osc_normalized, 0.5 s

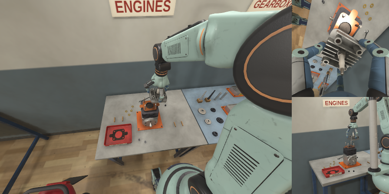R 427 71 306, 0 -1 -100, 100 -2 0, 96, tips 0 -50 146, 53 29 147, -51 27 147. Base. Head -8 50. Camera 48 199 744, 64 -9 -77, -14 -99 0

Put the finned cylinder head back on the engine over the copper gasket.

[-0.043, 0.285, -0.041, 0.000, 0.000, 0.000, -0.15, 0.000, -0.010, 0.005, -0.006, 0.003, 0.001, 0.000, 0.000, 0.000, 0.000, 0.000, 0.000, 0.000, 0.000]
